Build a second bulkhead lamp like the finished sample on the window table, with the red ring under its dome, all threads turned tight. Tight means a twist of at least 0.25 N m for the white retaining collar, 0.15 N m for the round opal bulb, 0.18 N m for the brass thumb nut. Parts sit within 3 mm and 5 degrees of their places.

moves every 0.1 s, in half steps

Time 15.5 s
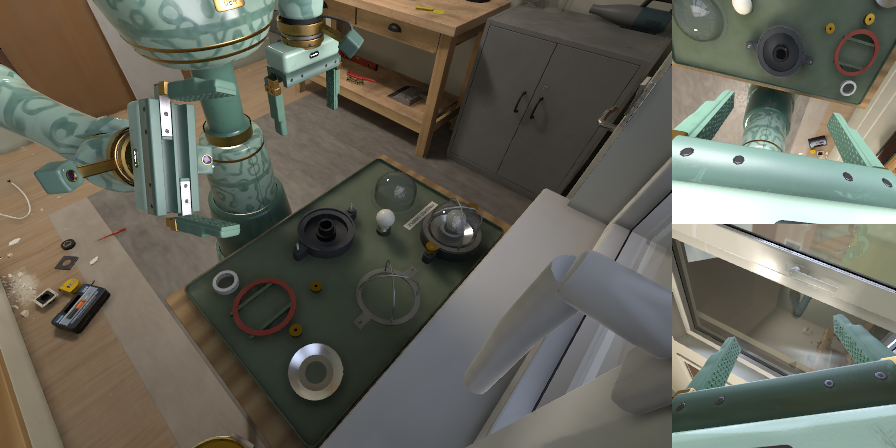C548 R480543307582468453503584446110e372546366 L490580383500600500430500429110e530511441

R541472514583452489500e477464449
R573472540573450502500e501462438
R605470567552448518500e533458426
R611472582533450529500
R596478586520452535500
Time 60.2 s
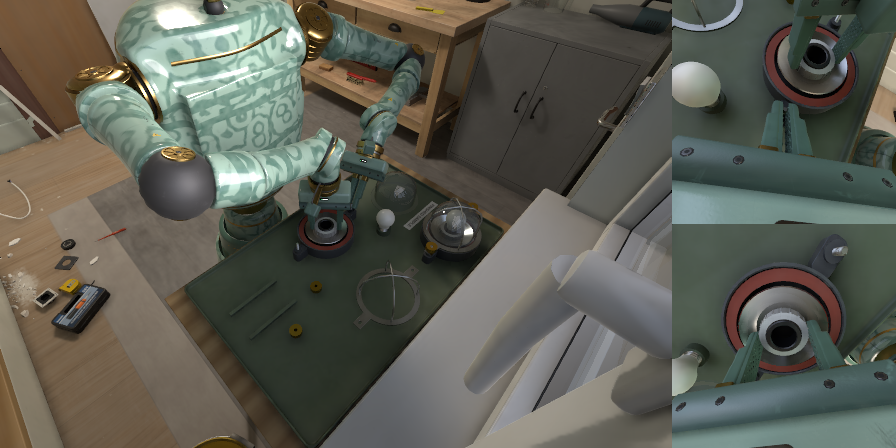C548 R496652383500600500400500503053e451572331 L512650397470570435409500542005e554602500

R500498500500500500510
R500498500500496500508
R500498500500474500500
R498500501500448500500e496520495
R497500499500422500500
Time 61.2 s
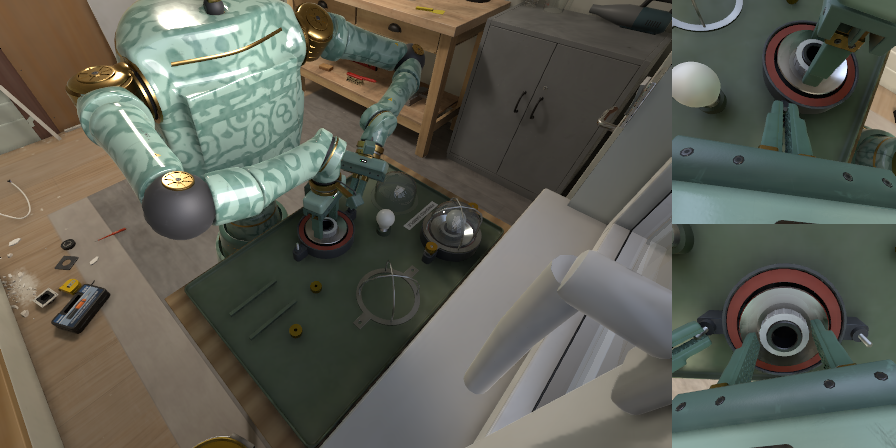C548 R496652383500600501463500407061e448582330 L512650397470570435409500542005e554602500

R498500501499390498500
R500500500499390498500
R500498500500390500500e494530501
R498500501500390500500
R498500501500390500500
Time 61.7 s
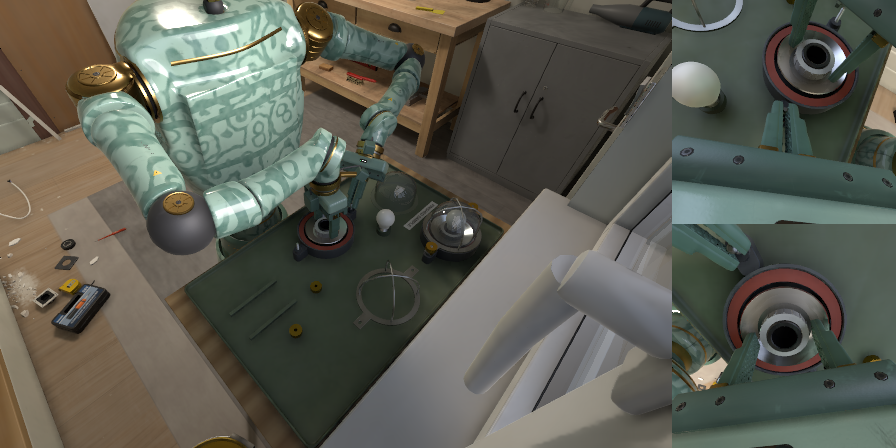C548 R496652383500600501563500422061e446590329 L512650397470570435409500542005e554602500

R500500500500390500500
R500500500500390500500e495530504
R498500501499390498500
R498498501499390498500
R500498500500392500500e496528506
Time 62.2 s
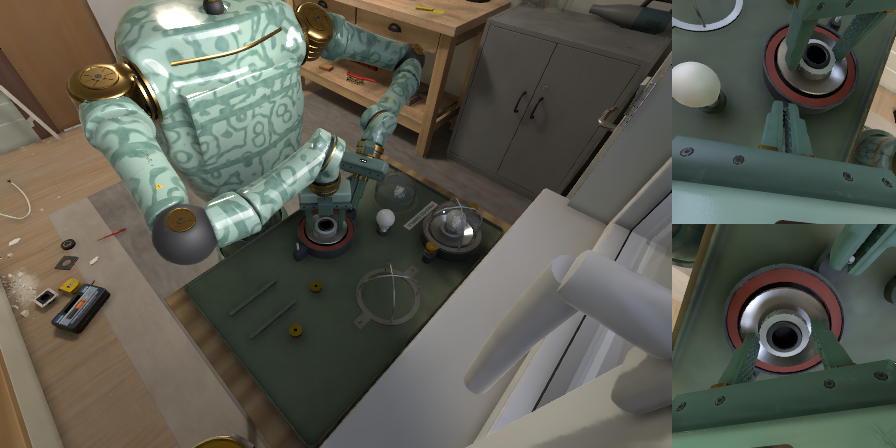C548 R496652383500600500599500516061e445597330 L512650397470570435409500542005e554602500

R501500502500392500500
R500500500500394500500
R498498501500412500500
R499500503500436500500
R500500500499464498500
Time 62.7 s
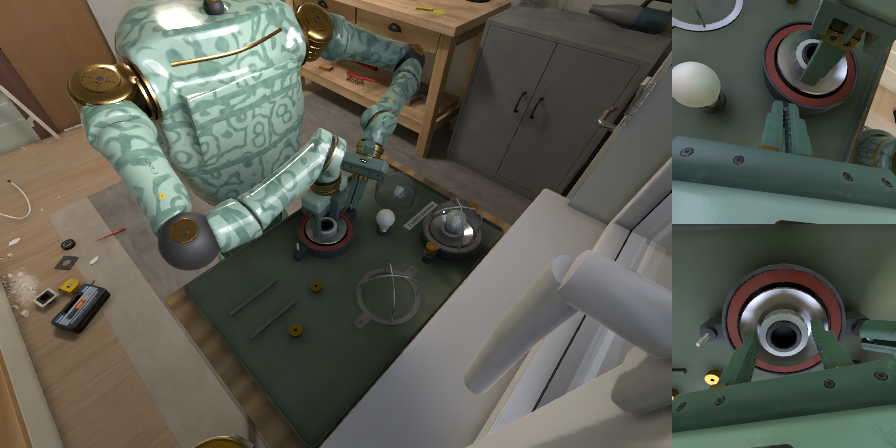C548 R496652383500600500551500586061e444603332 L512650397470570435409500542005e555602500

R498500501
hold
hold
R500498500500502500487
R500498500500506500500e499504503
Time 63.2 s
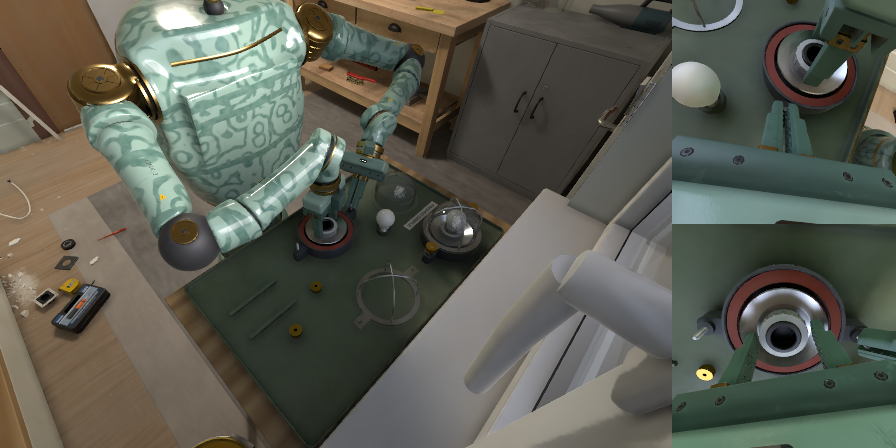C548 R496652383500600500547500588053e444603332 L512650397470570435409500542005e555602500

R499500503500524500500e501500502
R499500503500550500500
R499500503500578500492
R499500503500600500500e504476494
R499500503500610500500
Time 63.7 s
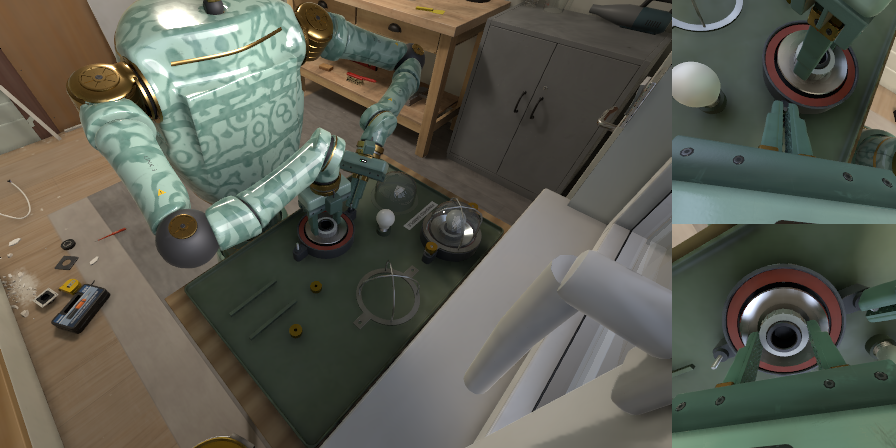C548 R496652383501600500587500549053e445600331 L512650397470570435409500542005e554602500

R499500503500612500500
R498500501502610499500e504478494
R498500501502610499500
R498500501500610500500
R498500501500610500500
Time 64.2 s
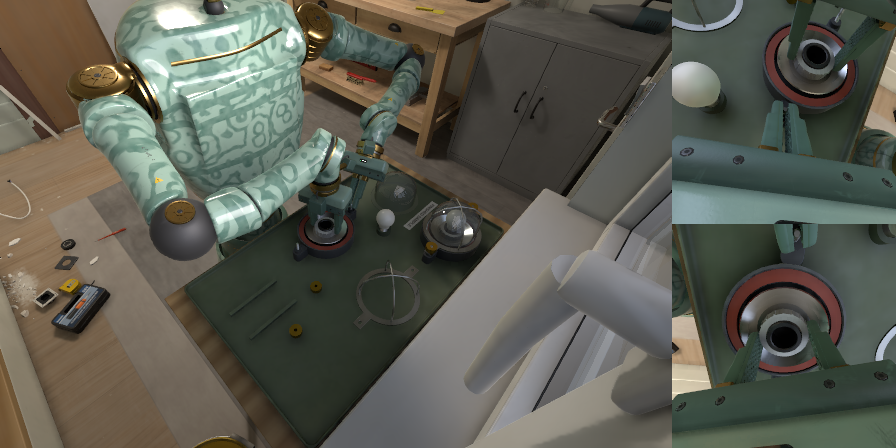C548 R496652383500600500585500448053e446592330 L512650397470570435409500542005e554602500

R498500501500610500500e506476499
R498500501500610500500
R498500501500610500500
R499500503500610500500
R499500503500608500500e507476501
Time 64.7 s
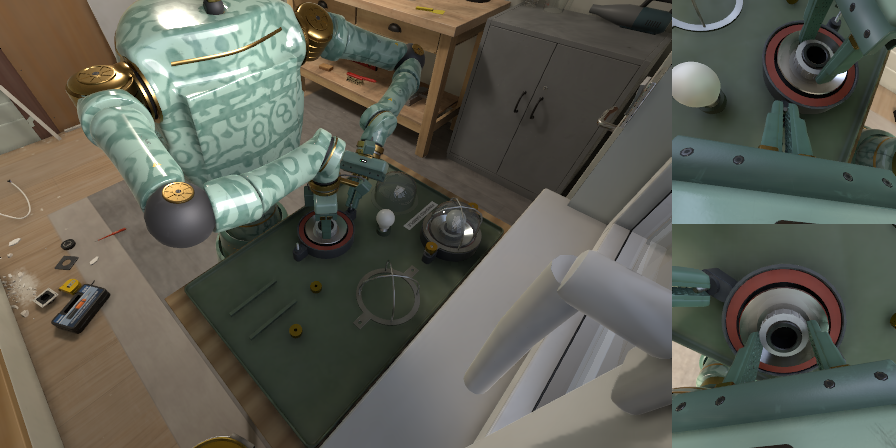C548 R496652383500600500497500400053e448584329 L512650397470570435409500542005e554602500

R499500503500610500500
R499500503500610500500
R499500503500610500500
R499500503500610500500e506476504
R499500503500606500500
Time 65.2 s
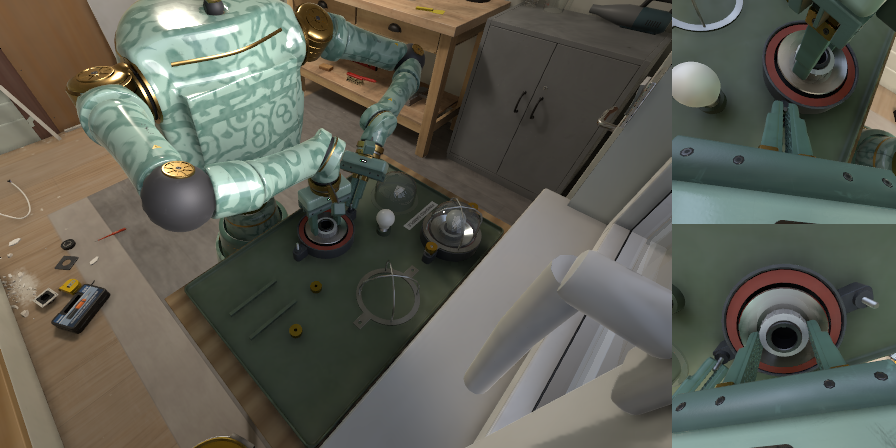C548 R496652383500600500411500453053e450576330 L512650397470570435409500542005e555602500

R499500503500588500500
R499498503500564500500
R499498503502536499500
hold
hold
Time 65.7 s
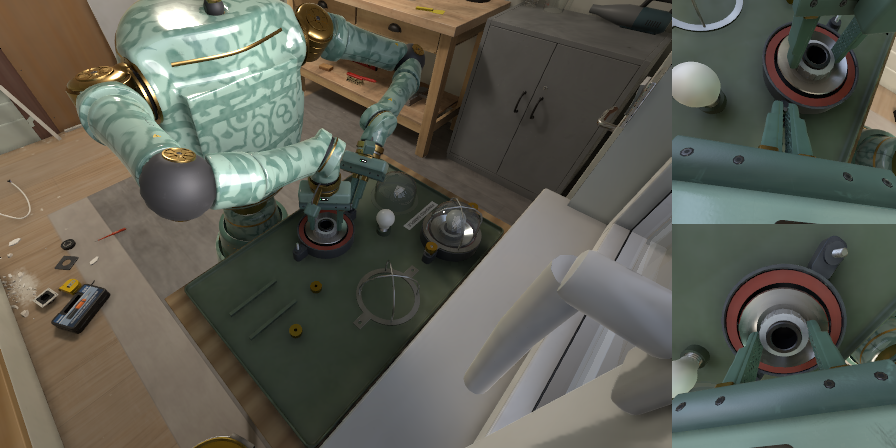C548 R496652383500600500400500503053e451572331 L512650397470570435409500542005e555602500

R499498503500500500510
R499498503500496500508
R499498503500472500500
R500500500500446500500
R500500500500420500500
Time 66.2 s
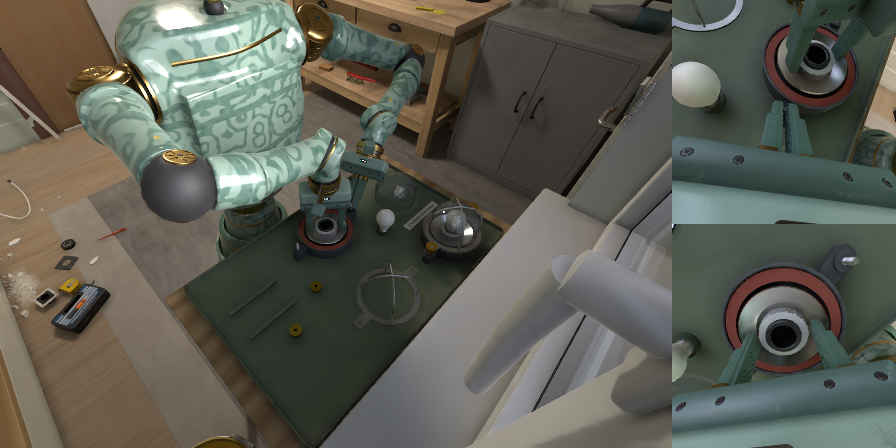C548 R496652383500600500402500482061e451574331 L512650397470570435409500542005e555602500

R500498500500398500500e490534493
R498500501500390500500
R498500501500388500500
R500500500500388500500
R500498500500390500500
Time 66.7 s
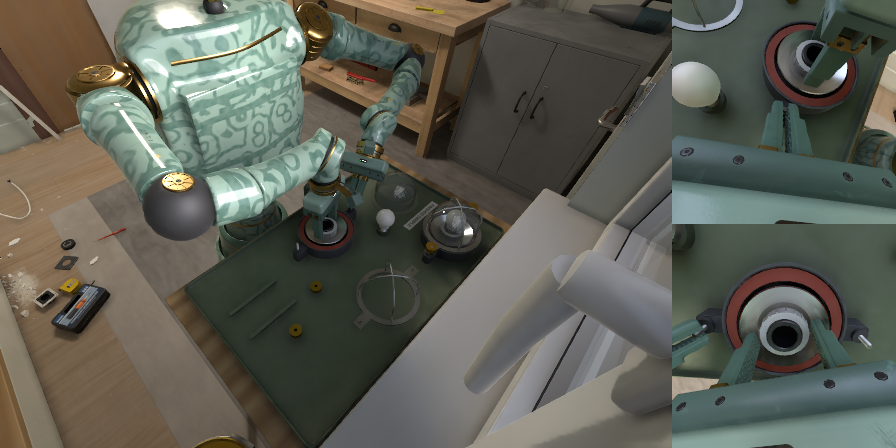C548 R496652383500600500465500406061e448582330 L512650397470570435409500542005e554602500

R498500501500390500500e493532499
R498500501500388500500
R500500500500388500500
R501498502500388500500
R498500501500388500500e495530502
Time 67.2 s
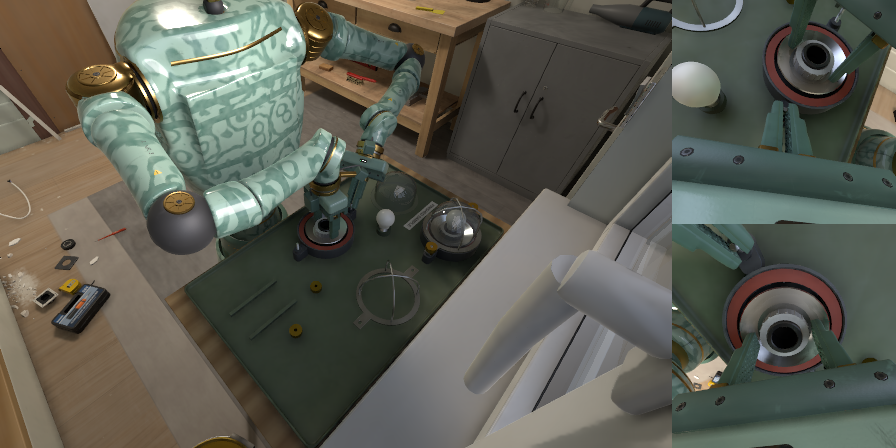C548 R496652383500600500565500424061e447589329 L512650397470570435409500542005e554602500

R500500500500388500500
R500500500500388500500
R498500501500390500500e494530505
R498500501499390498500
R500498500499388498500
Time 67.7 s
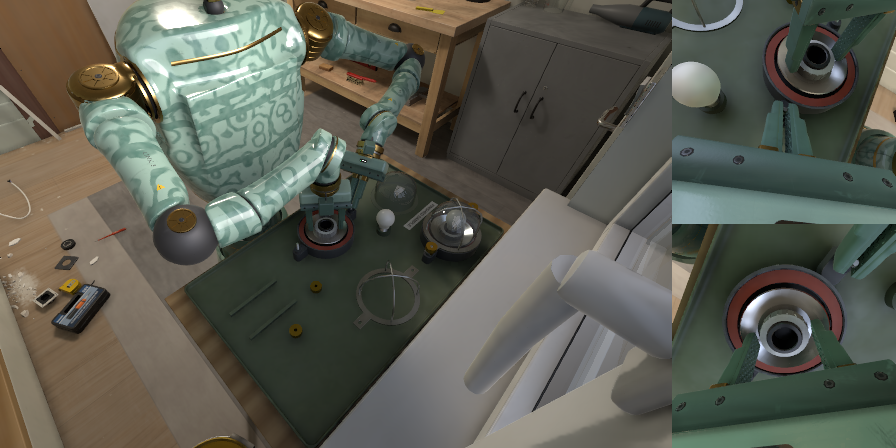C548 R496652383500600500598500520061e445598331 L512650397470570435409500542005e554602500

R500498500500388500500
R499500503500388500500e495532509
R498500501500390500500
R498500501500392500500
R500500500500410500500
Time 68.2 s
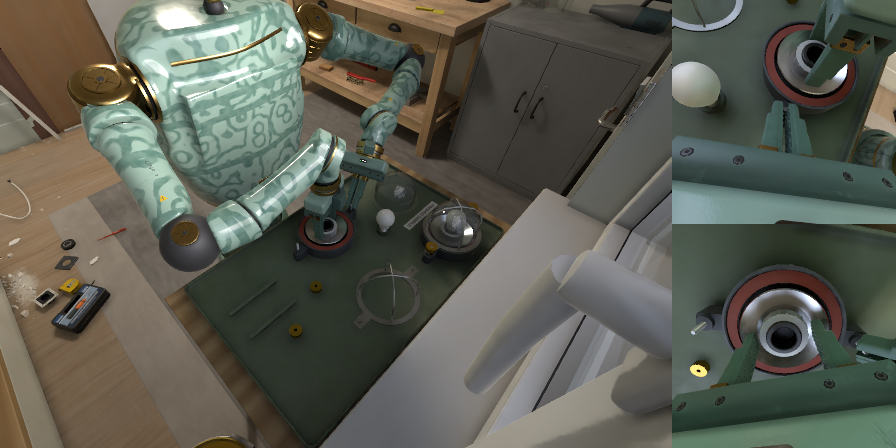C548 R496652383500600500530500595061e444605333 L512650397470570435409500542005e555602500

R500500500500434500500e495522509
R498500501500464500500
hold
R500498500
hold
R500500500500500500487
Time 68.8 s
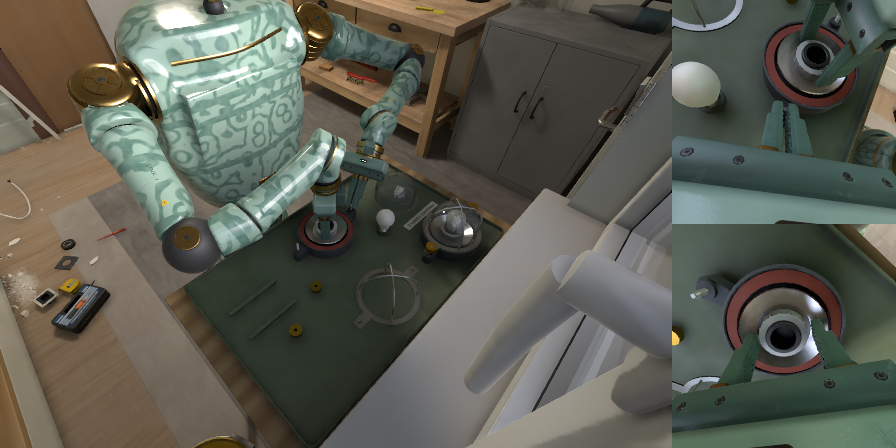C548 R496652383500600500499500600061e443607334 L512650397470570435409500542005e554602500

hold
R499498503500504500500
R499498503500518500500
R501498502500538500492
R501498502500568500500
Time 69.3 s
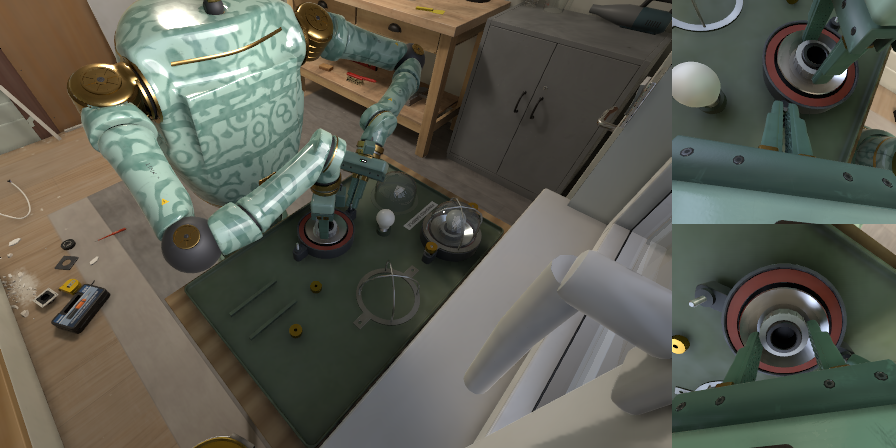C548 R496652383500600500514500599053e443606333 L512650397470570435409500542005e554602500

R501498502500594500500e503480492
R500498500499608498500
R498498501499610498500
R498498501500610500500
R501498502500608500500e506476493
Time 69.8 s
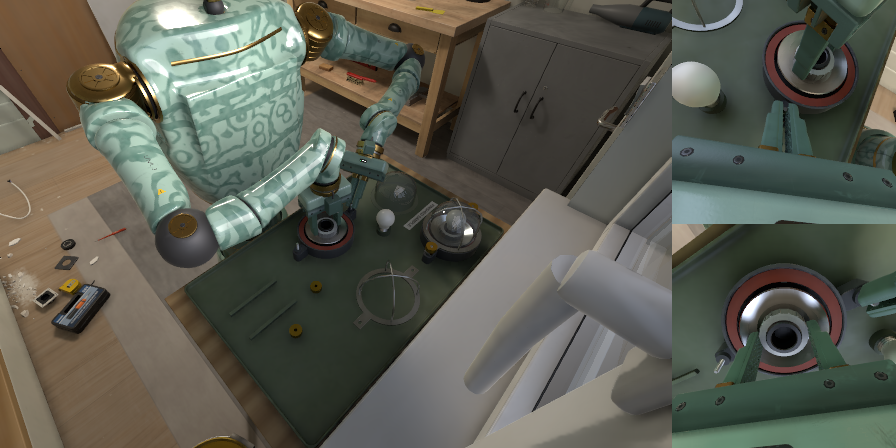C548 R496652383500600500590500543053e445599331 L512650397470570435409500542005e554602500

R501498502500610500500
R501498502500610500500
R498498501500610500500
R498498501500610500500e503478497
R498498501500610500500
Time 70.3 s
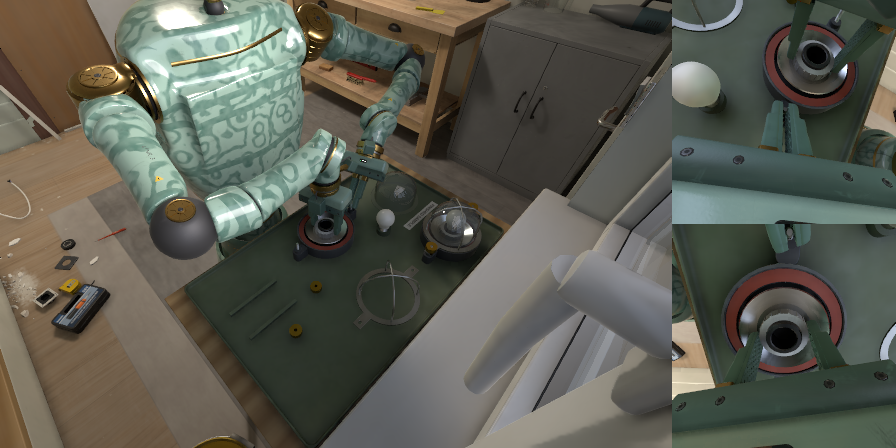C548 R496652383500600500582500443053e446592330 L512650397470570435409500542005e555602500

R500498500500610500500
R501498502500608500500
R500498500500610500500
R498498501500610500500e504478500
R498498501500608500500
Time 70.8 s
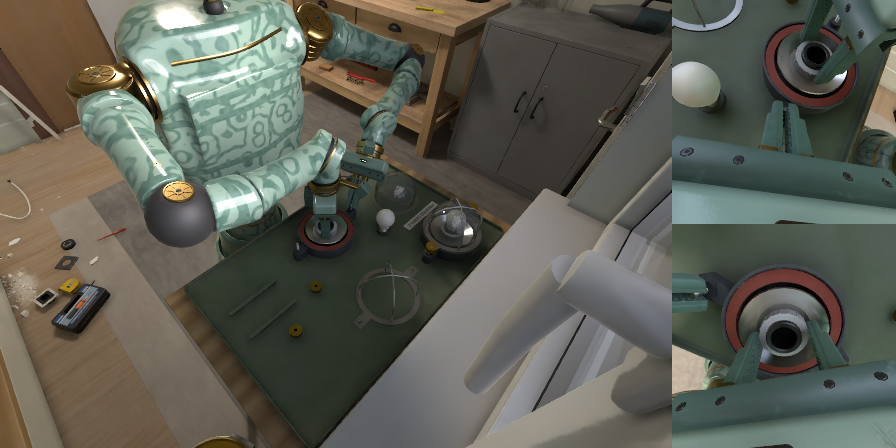C548 R496652383500600500491500400053e448584329 L512650397470570435409500542005e554602500

R498498501500608500500
R498498501500602500500
R500498500500580500500
R501498502500552500500
R501498502500530500500
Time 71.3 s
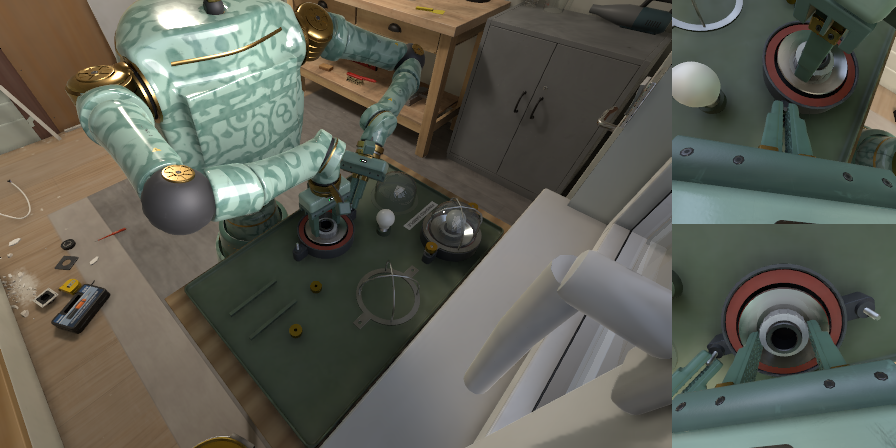C548 R496652383500600500422500437054e449578330 L512650397470570435409500542005e554602500

R498498501500518500500
R500498500500512500500
R500498500500508500500
hold
hold
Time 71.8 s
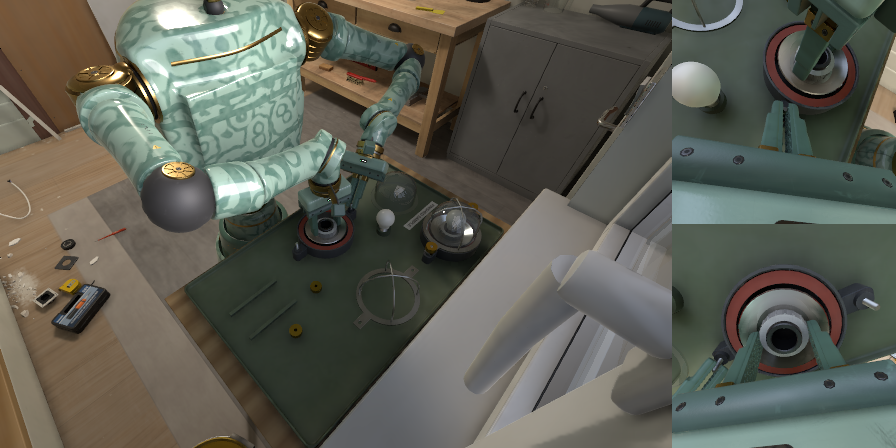C548 R496652383500600500417500445053e449577330 L512650397470570435409500542005e554602500

R500498500500512500500
R500498500500524500500e500500500
R499498503500528500500
R499498503500524500500
R501500502500518500504
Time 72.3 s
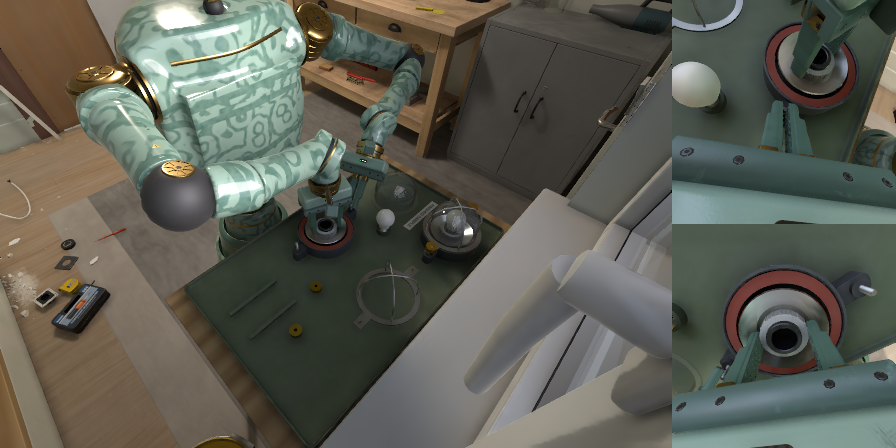C548 R496652383500600500408500460052e450576330 L512650397470570435409500542005e554602500

R500500500500514500500
R501500502499510498500
R501498502499510498500
hold
hold
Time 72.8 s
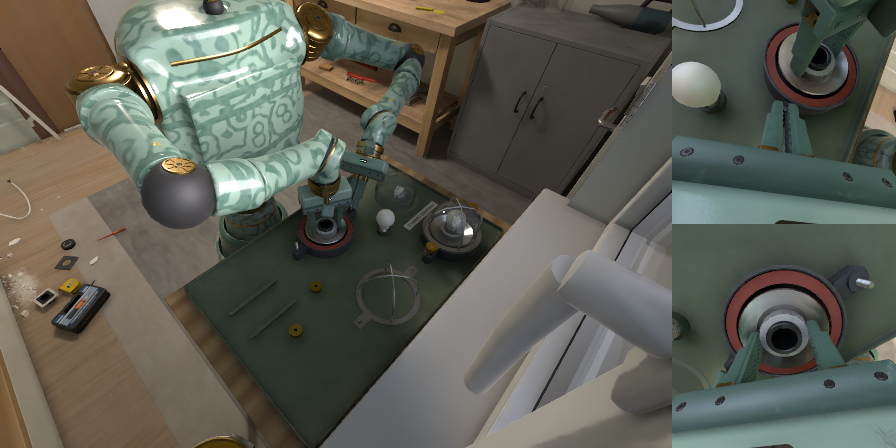C548 R495652383500600500406500467052e450576330 L512650397470570435409500542005e554602500

R500498500500502500510 L498500501500500500540
R500498500500502500509
hold
R500500500
R500498500 L501498502
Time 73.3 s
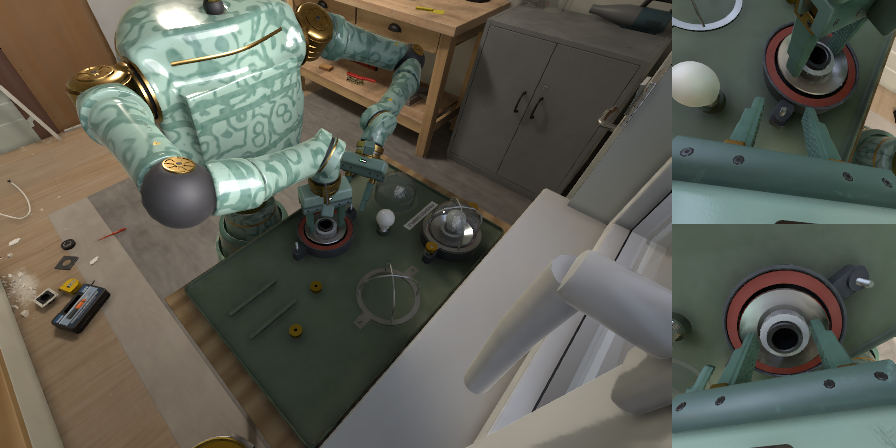C548 R496652383500600500405500468061e450576331 L512650397470570435409500542045e554602500

R498486501500498500500 L506486513
R497470497500488500500 L512474523502500499500
R482456484500458500500 L521464521513496499500
R464450468500426500500 L526462515527490497500
R448460449500406500500e432504456 L530468498538484496500
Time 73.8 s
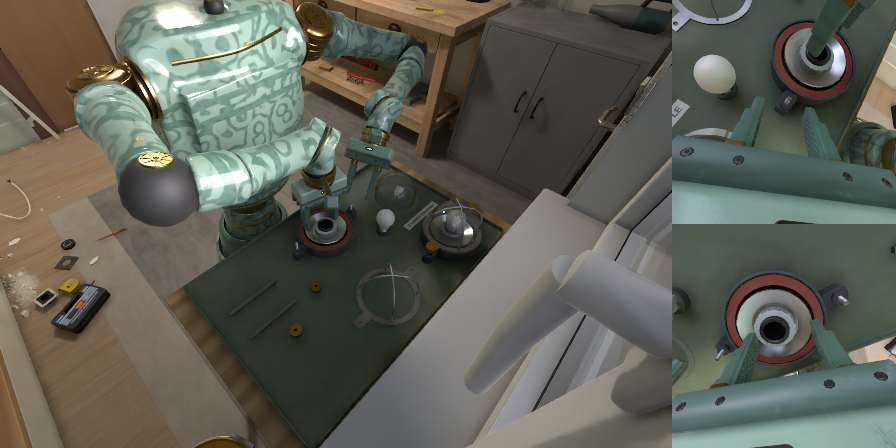C548 R492644379500600500420500440061e444571326 L516643402473576441408497538045e556595502

R437474438501398502500e414518449 L532474479541482495500
R430484433501396502500e405522455 L532478468542480492500
R430488433500398500500e400524462 L532482464543480489500
R429492433498398501500e398526469 L532484464543478489500
R429494433499398503500 L532488464541478488500
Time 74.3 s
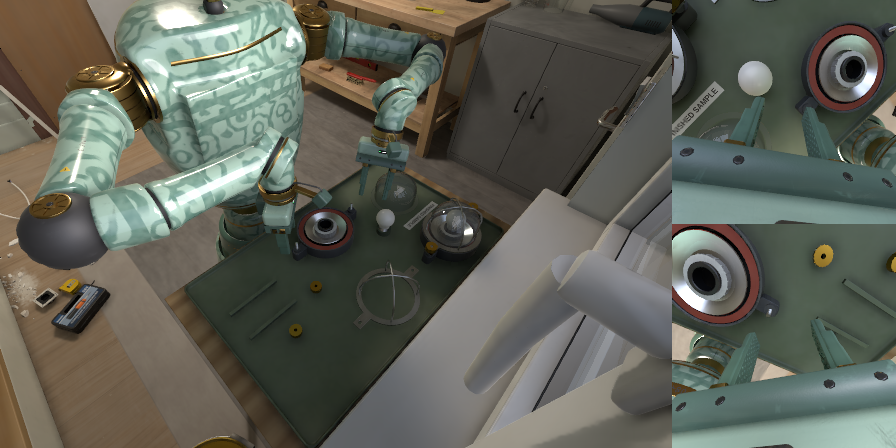C548 R474638361501600500505500400061e418577314 L525638394487595472402492517045e562587475

R434494435499402503500 L532494464537478485500
R440494444498412501500 L529498467535480484500
R455494459498434501500 L521500478526486489500
R473494473498458501500 L514502487516490491500
R489496490501480502500 L509504496
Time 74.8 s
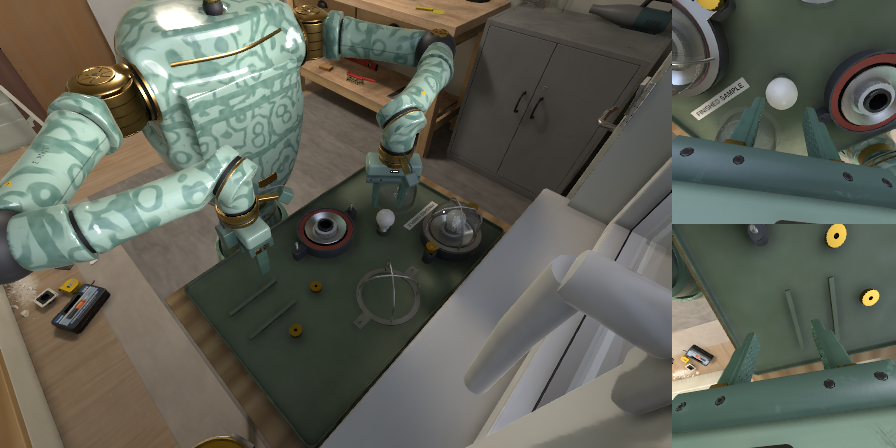C548 R461637347501600500569499428061e397581312 L532637387500600499400500500045e560578454

hold
L499500503500500500500
L498498501
hold
L500500500500500500519
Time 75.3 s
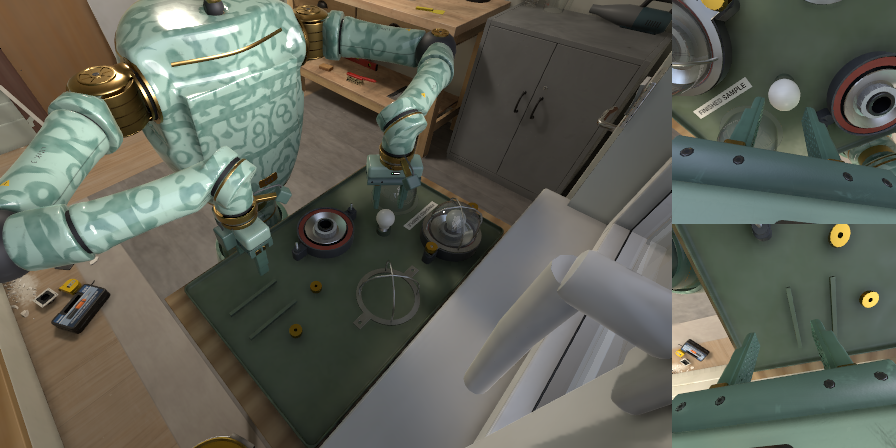C548 R461637347500600500571500430061e396581312 L532638386500600500400500499045e559578453

hold
hold
L498498501
L498500501
L498514501
L498532501
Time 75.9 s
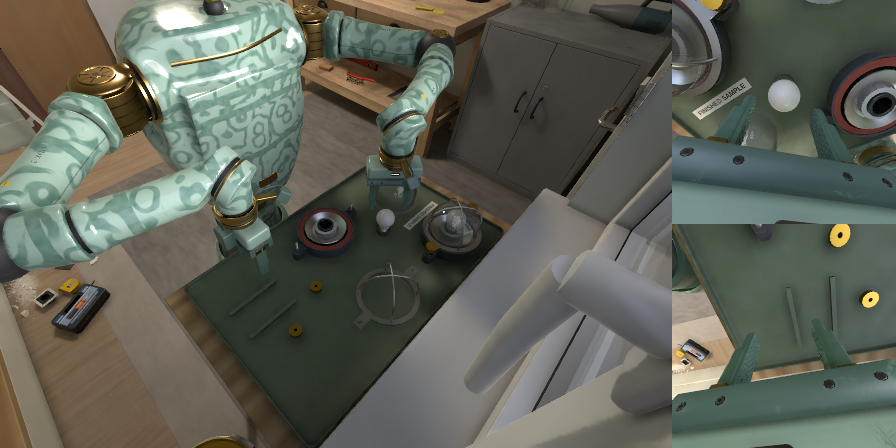C548 R461637347500600500571500430061e396581312 L532639386500600500400500499064e559579453

L500546500
L500554500
L498544501
L498528501
L500514500
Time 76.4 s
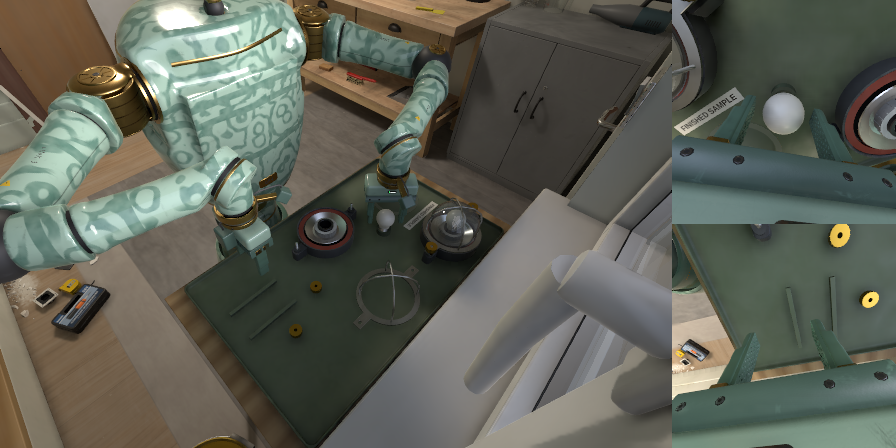C548 R461637347500600500571500430061e396581312 L532651386500600500400500499064e559586453

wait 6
L498498501
hold
hold
L501498502500500500472
hold
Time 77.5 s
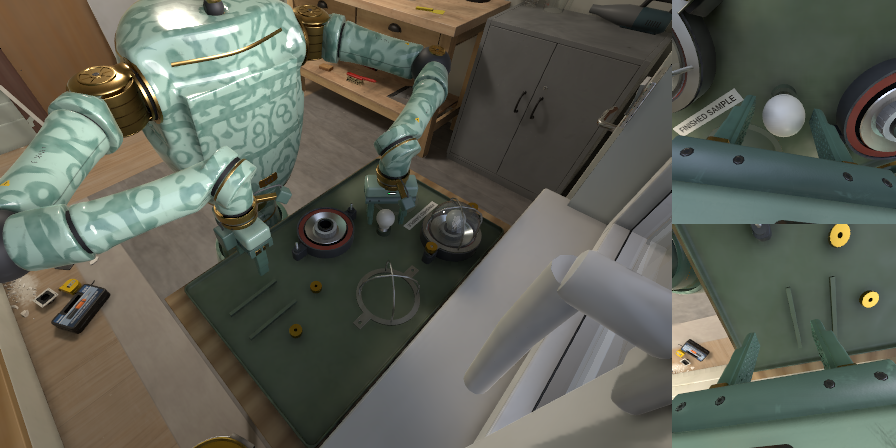C548 R461637347500600500571500430061e396581312 L532651386500600500400500499050e559587453

hold
hold
L498496501
L498484501
L497470499500496500490
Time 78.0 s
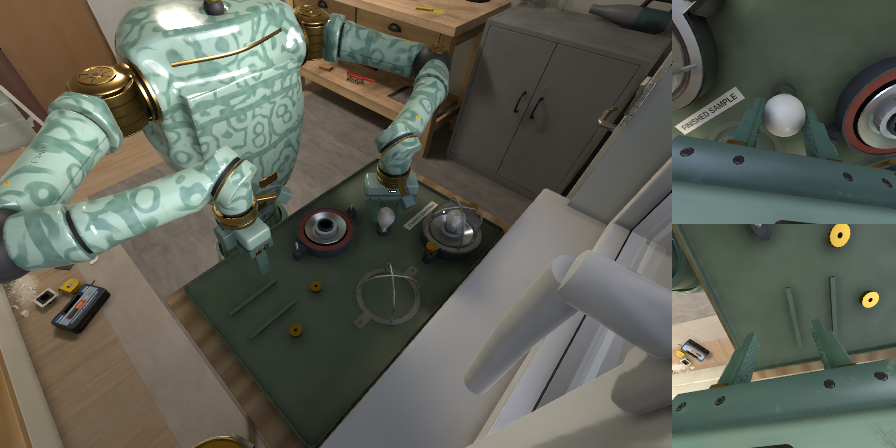C548 R461637347500600500571500430061e396581312 L532649386500600500400500498042e559586453

L486450498500470500500
L468436497500440500500
L441448496501418502500
L418468493501404502500
L408482491500400500500
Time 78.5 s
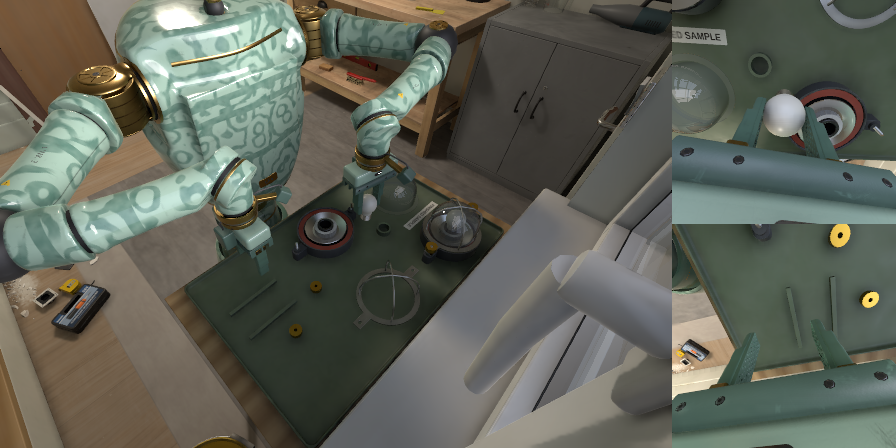C548 R461637347500600500571500430061e396581312 L517637384501600500424500435042e557572446

L406490491500398500500
L411494492501404502500
L420494492499414503500
L440494494498436501500e468476462
L464494498500460500500
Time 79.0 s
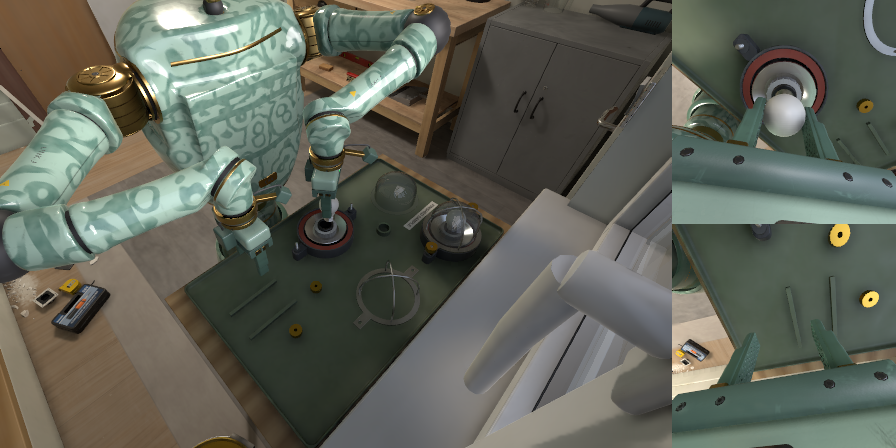C548 R461637347500600500571500430061e396581312 L497635382500600500490500401042e547560431

L484496498501480502500
hold
hold
hold
L499508503
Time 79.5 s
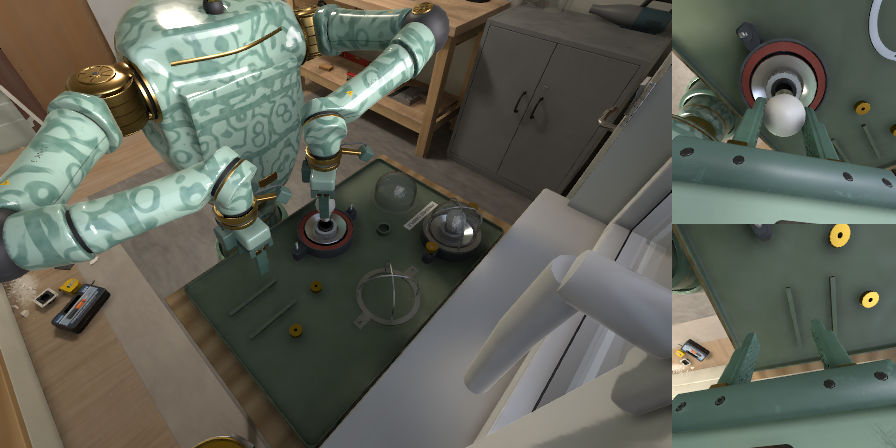C548 R461637347500600500571500430061e396581312 L496635382500600500495500400042e545559430

L499520503
L498522501502500499500
L500518500
L499516503
L499514503
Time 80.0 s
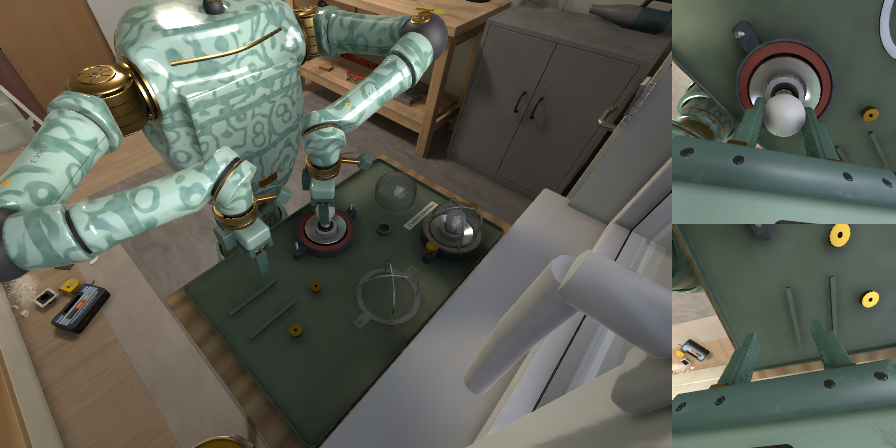C548 R461637347500600500571500430061e396581312 L496641382500600501496501400042e545562429

L500514500
L500512500
L498506501
hold
hold
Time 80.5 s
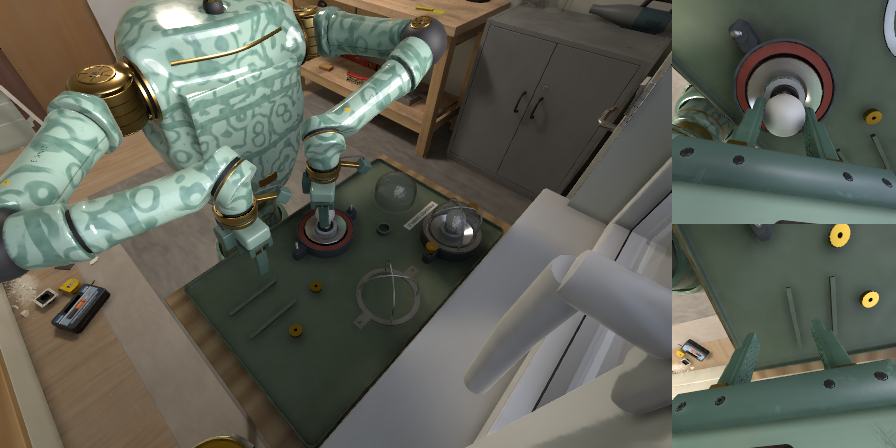C548 R461637347500600500571500430061e396581312 L496643382500600501495501400042e545564428

R506504508504500494484 L500500500500526500500
R517512519509500490500 L500500500500554500500
R530520533516500482500 L500502500500580500500
R544526544523502474500 L500502500500600500500
R549530550528502470500 L500502500500610500500e510542507
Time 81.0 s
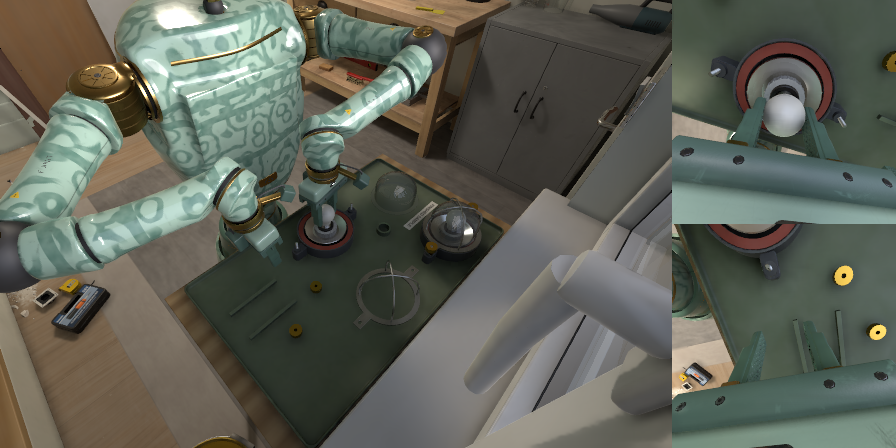C548 R468642355515598515571500429045e395587313 L496643382501600501433501425042e546569429

R550532552528500470500 L500502500500612500500
R545534548526500471500 L500502500500612500500
R538538540525500473500 L500502500500612500500
R528540529515500485500 L498502501500612500500e505540506
R521542521 L498502501500612500500
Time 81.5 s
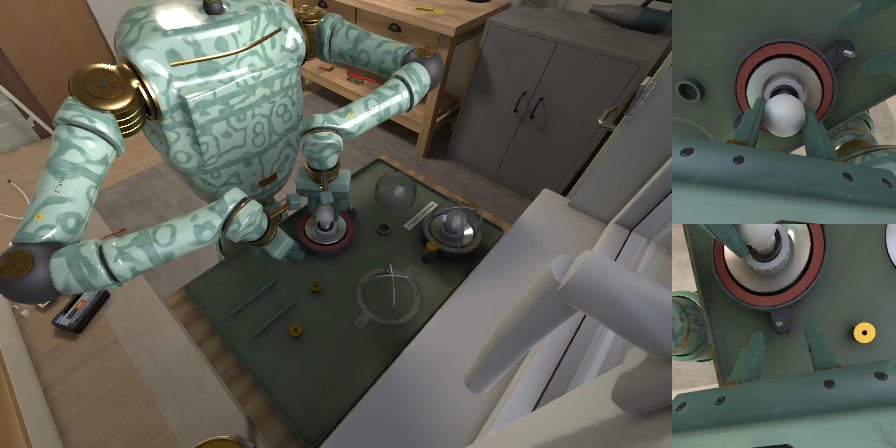C548 R479652366533588534571500429045e393602317 L496643382502600500403502523042e548579431

R514534518501502497500 L498502501500612500500
R509522509 L498502501500612500500e500540509
R504512505 L498502501500612500500
L498502501500612500500
L498502501500612500500e499538507
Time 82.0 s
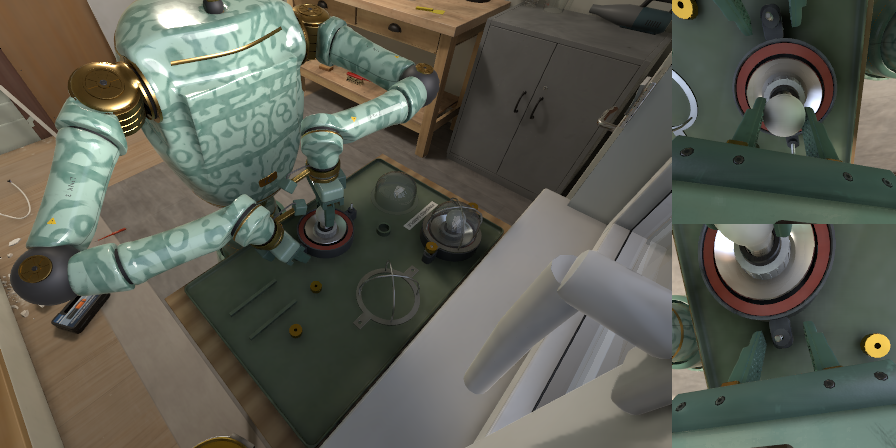C548 R481657368535587534570500429045e396605318 L496643382501600499473502596042e548588432

L498502501501612502500
R498498501 L498502501501612502500e494542507
L498502501500612500500
L499502503500612500500
L499502503500612500500e487540506
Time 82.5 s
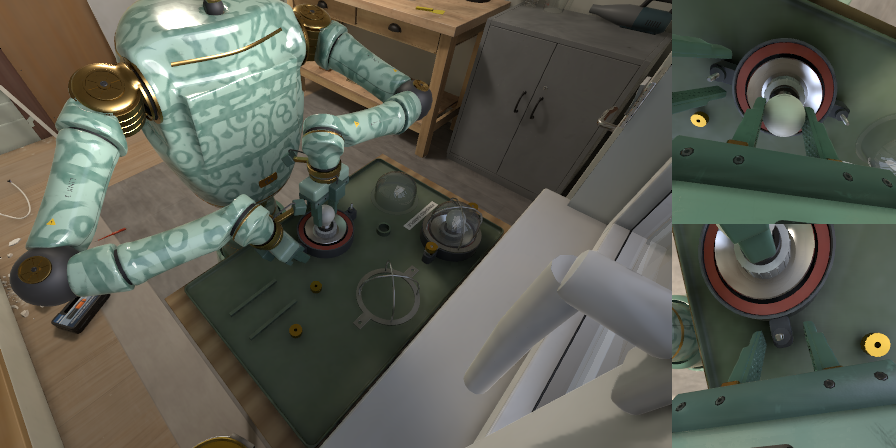C548 R480657368535587534570500429045e395606318 L496644382500600499571501570042e546598434

L499502503500610500500
L499502503500610500500
L498502501500612500500e483538501
L498502501500612500500
L498502501500612500500
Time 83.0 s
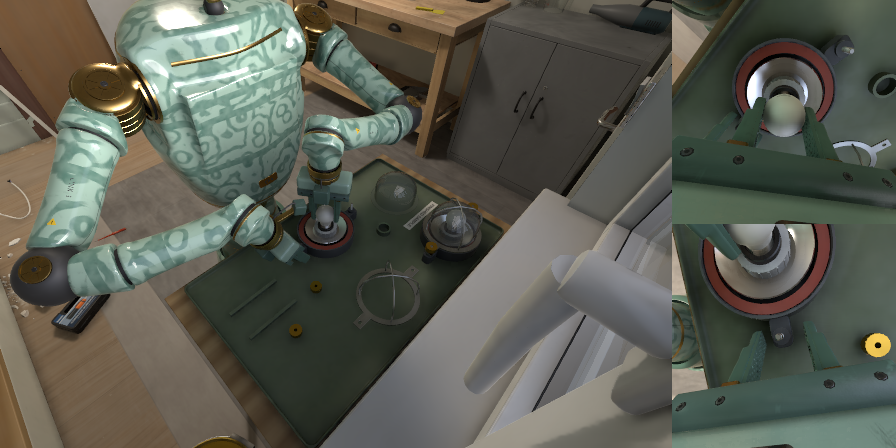C548 R480657368535587534570500429045e395606318 L496644382499600500596501472042e543608435

L500502500500612500500e489520500
L500502500500612500500e496508500
L500502500500608500500
L500502500500590500500
L500502500500566500500
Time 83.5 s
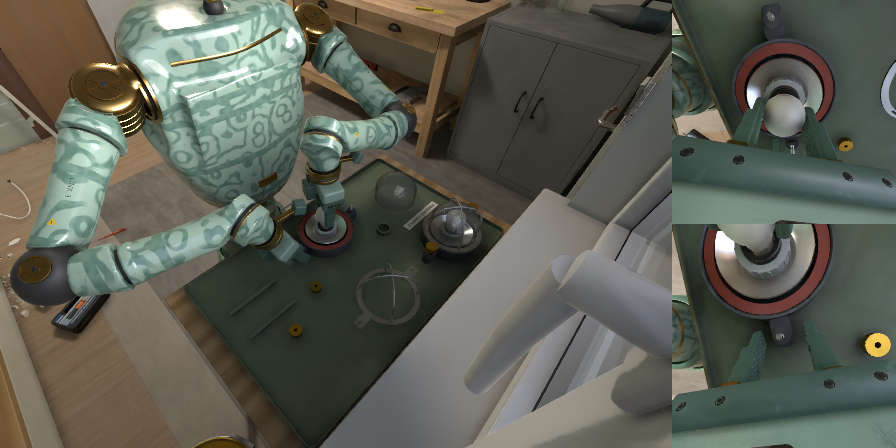C548 R480657368535587534570500429045e395606318 L496644382500600501533501406042e540612434

L500502500500536500500
hold
hold
R500500500500500500467 L500502500498500501510
L500502500498498501500
